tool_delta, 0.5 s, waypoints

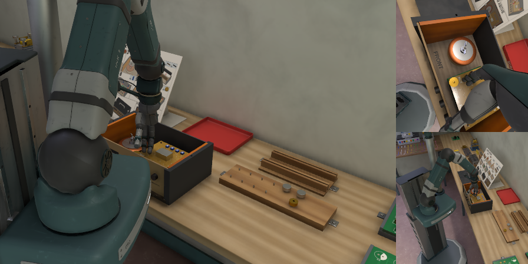R -130 601 1002, -9 80 -59, 12 60 79, 96, tips 15 -12 123, 22 106 124, 4 107 125. Base. Camera 722, 2 48 88, 100 -5 0

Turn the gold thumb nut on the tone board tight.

R528487510500496495500t500500500i500499500m500500501 B500500500
